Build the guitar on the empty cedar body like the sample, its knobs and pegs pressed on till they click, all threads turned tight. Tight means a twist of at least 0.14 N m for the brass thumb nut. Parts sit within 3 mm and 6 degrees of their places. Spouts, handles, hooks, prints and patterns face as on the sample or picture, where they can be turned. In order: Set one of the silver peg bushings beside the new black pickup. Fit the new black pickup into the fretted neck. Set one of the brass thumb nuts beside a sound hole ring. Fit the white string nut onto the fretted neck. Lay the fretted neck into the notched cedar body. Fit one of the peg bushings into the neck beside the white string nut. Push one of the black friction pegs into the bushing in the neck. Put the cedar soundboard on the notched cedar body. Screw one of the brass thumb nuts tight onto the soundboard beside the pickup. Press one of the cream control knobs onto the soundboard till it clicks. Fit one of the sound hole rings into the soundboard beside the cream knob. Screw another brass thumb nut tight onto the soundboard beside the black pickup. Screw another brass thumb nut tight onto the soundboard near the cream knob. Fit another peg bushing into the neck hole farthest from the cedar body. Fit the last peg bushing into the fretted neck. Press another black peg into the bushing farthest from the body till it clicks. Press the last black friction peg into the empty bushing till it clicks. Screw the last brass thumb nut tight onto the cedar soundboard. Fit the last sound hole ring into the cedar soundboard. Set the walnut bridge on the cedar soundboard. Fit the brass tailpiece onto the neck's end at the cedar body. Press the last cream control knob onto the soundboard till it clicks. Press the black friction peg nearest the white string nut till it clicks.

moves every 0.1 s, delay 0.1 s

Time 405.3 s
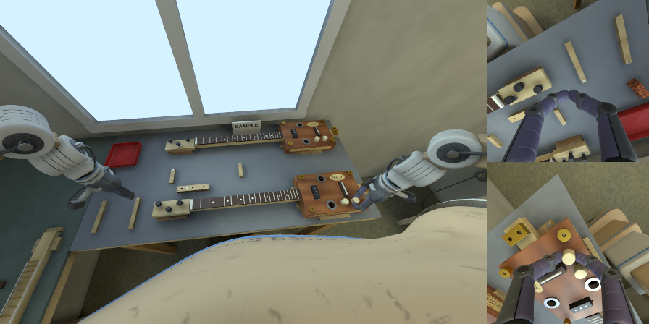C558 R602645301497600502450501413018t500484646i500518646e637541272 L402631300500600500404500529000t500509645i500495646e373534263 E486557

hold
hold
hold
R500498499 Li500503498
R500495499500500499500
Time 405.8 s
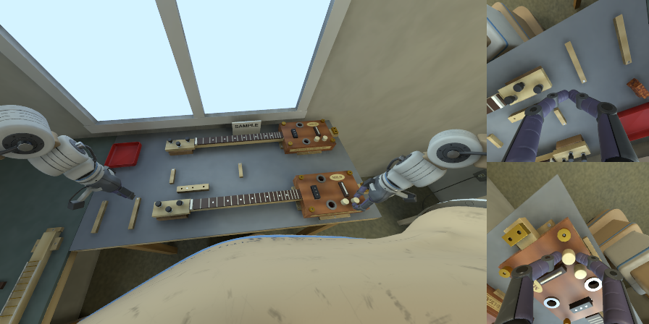C558 R602645301497600502450501413021t500482646i500520646e637541272 L402631300500600500404500529000t500509645i500495646e373534263 E486557

R499489499498500497500
R498486499498500497500t500504501i500497501 Li500503499
R498488499
R498493498t500505500i500496500
Rt500503498i500494498
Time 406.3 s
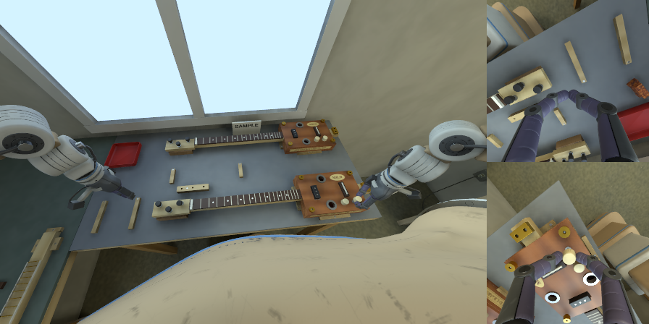C558 R602640301500600501450500413018t500485647i500520647e636540272 L402631300500600500404500529000t500508645i500495646e373534263 E486557

Rt500508495i500486494
R500500499t500512494i500480491
Ri500482492
R499500499i500482493
R499501499
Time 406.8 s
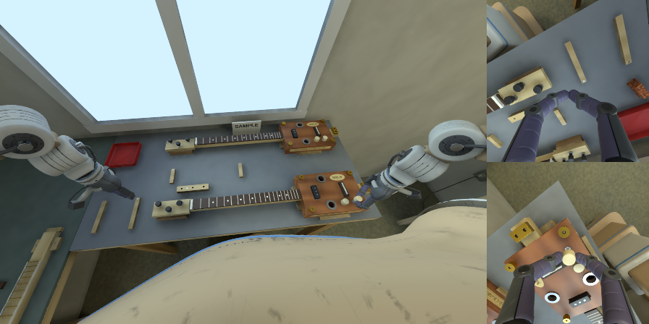C558 R602641301500600500450500413015t500485645i500517645e636540272 L402631300500600500404500529000t500508645i500495646e373534263 E486557

R500502499
R500503499
R500503499
R499503499 Li500504498
R499503498
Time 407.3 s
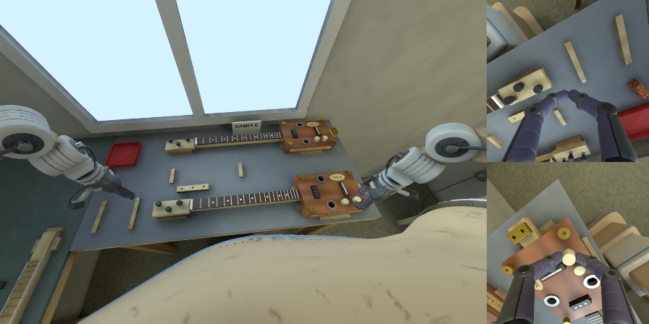C558 R602643301500600500450500413015t500485645i500517645e636541273 L402631300500600500404500529000t500508645i500495646e373534263 E486557

R499502498
Li500504499
hold
hold
R500495499
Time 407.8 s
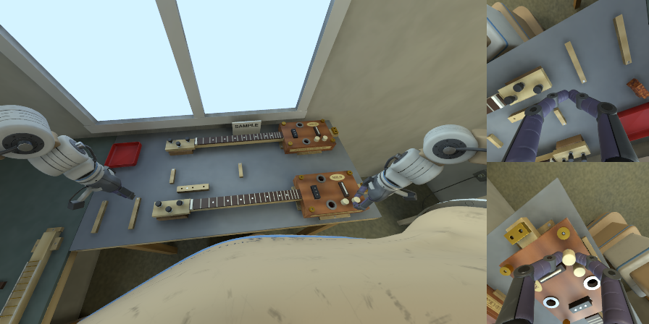C558 R602644301500600500450501413015t500486645i500517645e636541274 L402631300500600500404500529000t500509645i500495646e373534263 E486557

R500490499
R500490499
R499494499
R499498499
R499501499
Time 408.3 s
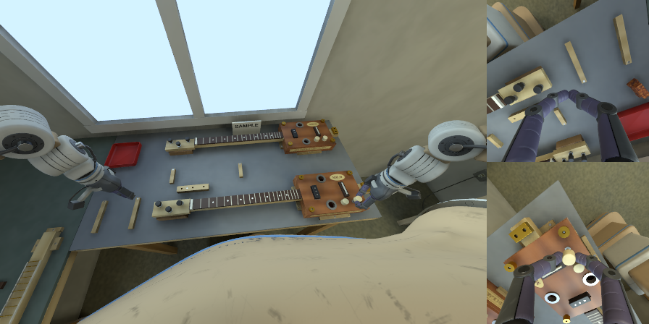C558 R602641301500600500450500413015t500485645i500517645e636540273 L402631300500600500404500529000t500509645i500495646e373534263 E486557

R500502499
R500503499
R500503499
R499503499
R499504498
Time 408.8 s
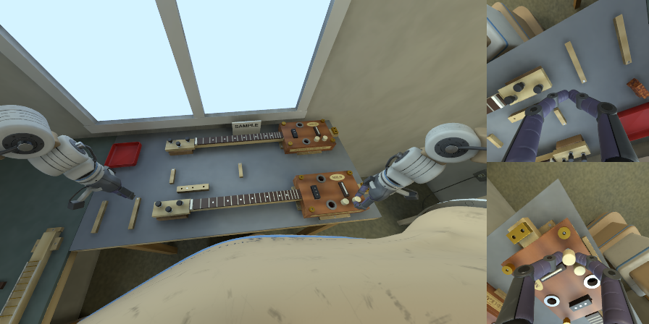C558 R602643301500600500450500413015t500485645i500517645e636541273 L402631300500600500404500529000t500509645i500495646e373534263 E486557

R500504498 Li500503498
R500503499
R500505498
hold
hold
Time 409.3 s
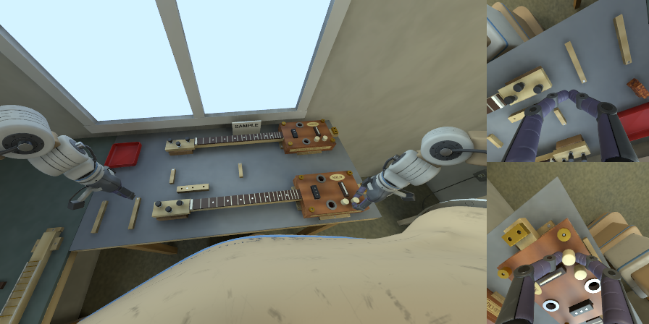C558 R602646301500600500450500413015t500485645i500517645e635541275 L402631300500600500404500529000t500508645i500495646e373534263 E486557

hold
hold
hold
R499493499
R499486499
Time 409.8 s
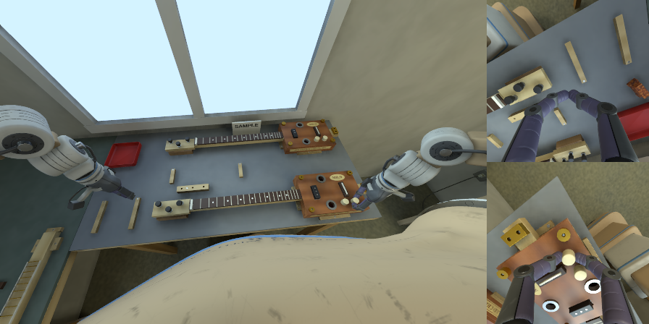C558 R602645301500600500450500413015t500485645i500517645e636541274 L402631300500600500404500529000t500508645i500495646e373534262 E486557

R499482499
R499480499
R500482499
R500485499
R500490499
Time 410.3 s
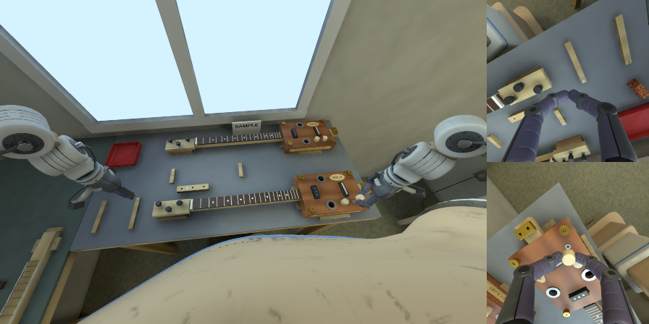C558 R602637301500600501450501413015t500485645i500517645e637540271 L402631300500600500404500529000t500508645i500495646e373534263 E486557

R499494499
R499496499
hold
hold
hold
R499505499500500501500
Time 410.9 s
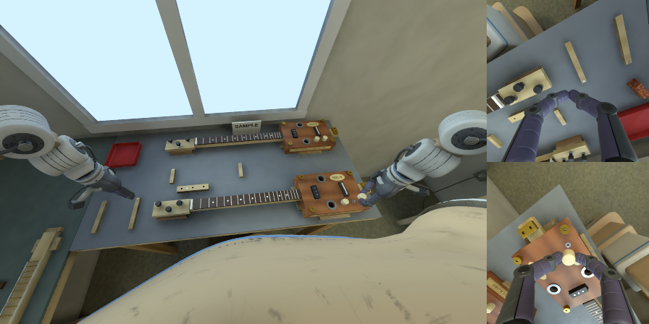C558 R602635301500600500450500413015t500485645i500517645e637539270 L402631300500600500404500529000t500508645i500495646e373534263 E486557

R500511499501500501500
R501513499502500502500
R500513499502500502500
R500512499
R500510498
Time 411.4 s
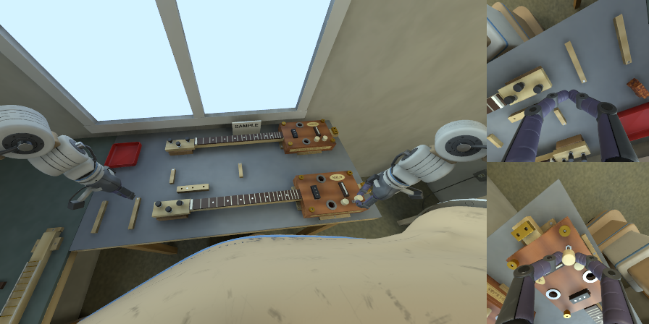C558 R602641301497600502450501413015t500485645i500517645e637540271 L402631300500600500404500529000t500508645i500495646e373534263 E486557

R500507499
R499506499
R499504499
R499503499
hold
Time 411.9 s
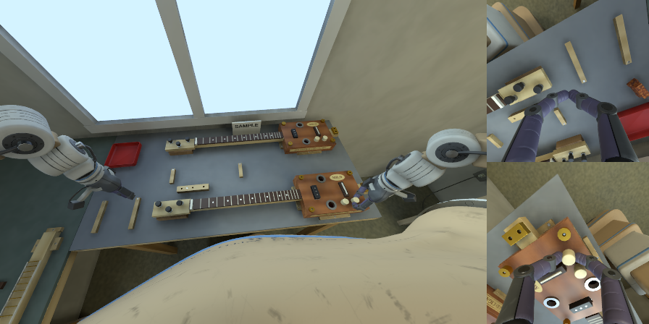C558 R602646301497600502450501413015t500485645i500517645e636541273 L402631300500600500404500529000t500508645i500495646e373534263 E486557

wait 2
Rt500509497i500487496
Rt500503499i500495499 Li500504499
Rt500499500i500501500
Rt500497500i500503500
Rt500496500i500504500
hold
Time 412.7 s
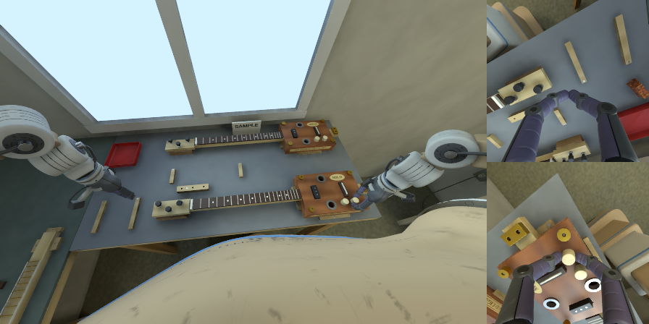C558 R602646301497600502450501413019t500483646i500519646e636541273 L402631300500600500404500529000t500509645i500495646e373534263 E486557

Rt500496500i500501500
Rt500497500i500501500
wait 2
R500496499t500499500
R499490499499500499500
R499485499498500497500t500504500i500496500
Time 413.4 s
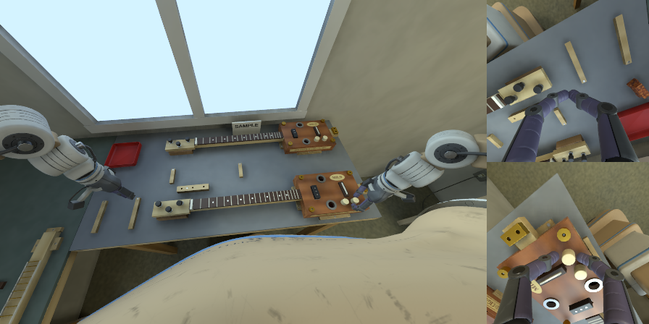C558 R602646301497600502450501413027t500478646i500522646e636541272 L402631300500600500404500529000t500509645i500495646e373534263 E486557

R499486499498500497500
R498490498t500504500
Rt500504500i500496500
Rt500504500
Rt500504500i500496500
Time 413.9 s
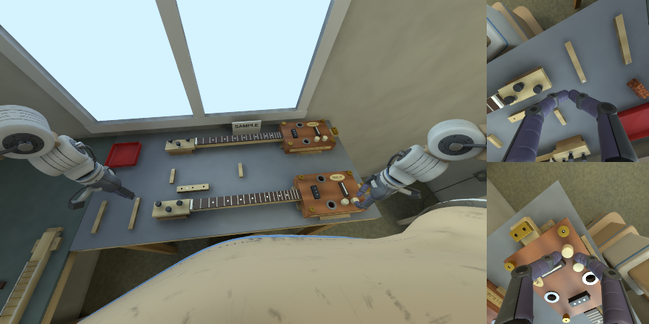C558 R602640301500600500450500413019t500482646i500518646e636540273 L402631300500600500404500529000t500509645i500495646e373534263 E486557

R500500499t500504500i500496500
Rt500504500 Li500503498
R499500499t500504500i500496500
Rt500504500i500496500
Rt500504500
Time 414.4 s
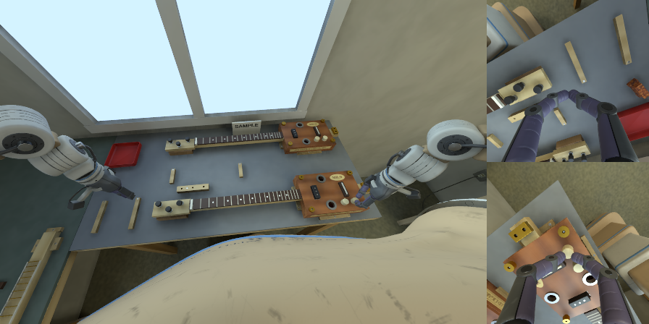C558 R602641301500600500450500413007t500489646i500513646e636540273 L402631300500600500404500529000t500509645i500495646e373534263 E486557

R500501499t500504500i500496500
R500503499t500504500i500496500
R500503498
R499505498i500496500
R500507498t500500501i500499500
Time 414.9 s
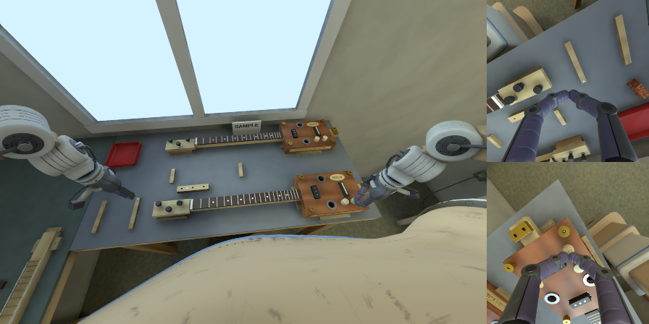C558 R602642302500600500450500413000t500494646i500507646e636541274 L402631300500600500404500529000t500508645i500495646e374535263 E486557

R500508498t500504498i500494497
Rt500509496i500487494
Rt500512494i500482491
hold
hold
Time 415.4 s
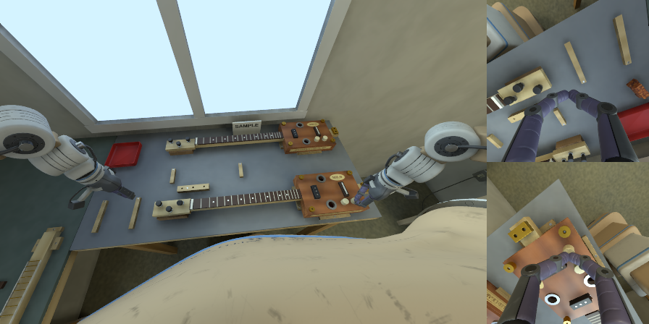C558 R602642302501600501450501413000t500495644i500507645e636541274 L402631300500600500404500529000t500508645i500495646e374535263 E486557

R499500497
R499492497499499501500
R500479498499498501500t500511495
R498468500500496500500i500483492
R493471503500495500500
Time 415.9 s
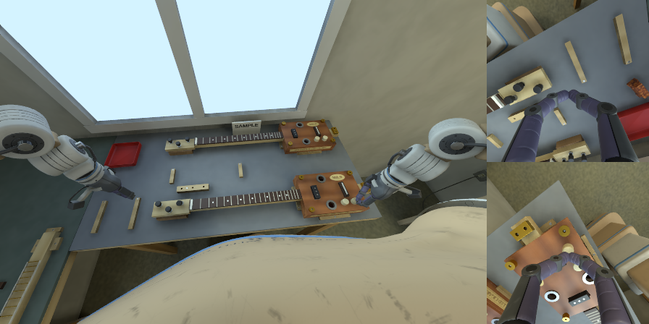C558 R602637301500600500452500412000t500495645i500507645e637539271 L402631300500600500404500529000t500508645i500495646e373534262 E486557

R493485503
hold
hold
Rt500507497i500489495
Rt500501500i500498500 L502499498i500503499
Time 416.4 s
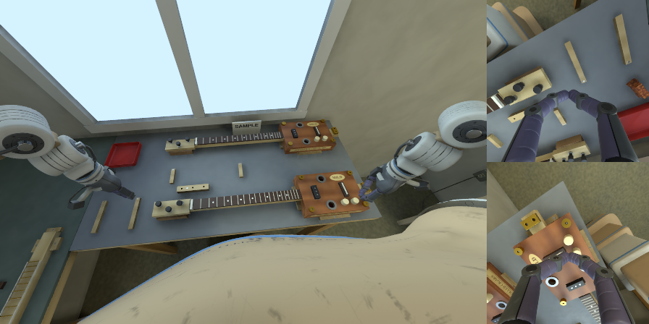C558 R600631302500600500455500411000t500495645i500506645e637539272 L402631300500600500404500529000t500508645i500495646e373534263 E486557

Rt500500499 L507499498t500504500i500496500
Ri500498499 L515499499t500513501i500486501
Rt500501499 L524500499t500516501i500481501
L532500498
L539500498
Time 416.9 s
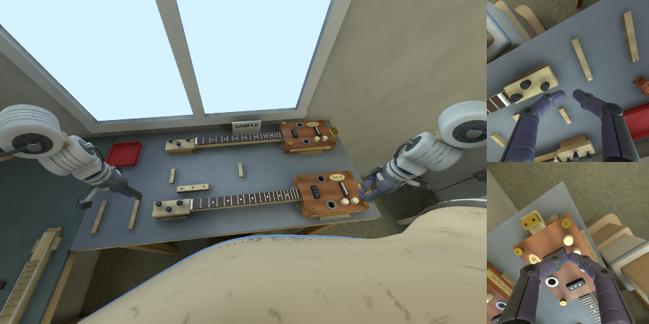C558 R600631303500600500455500411000t500493645i500507646e637539272 L409631300500600500404500530018t500519646i500485647e376535266 E486557

L543500498
L543501498
L539501498
L534502498e525502517
Rt500502499 L528503499i500501500
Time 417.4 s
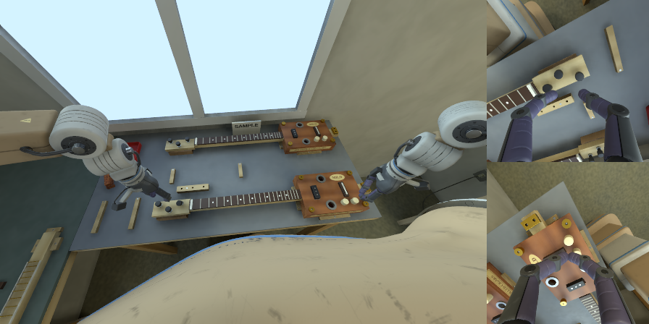C558 R600631302500600500455500411000t500493645i500507646e636539272 L430632299500600500404500529033t500525646i500476647e388538277 E486557

L520504499
L513505498
L507504498
L502503499
Ri500497499
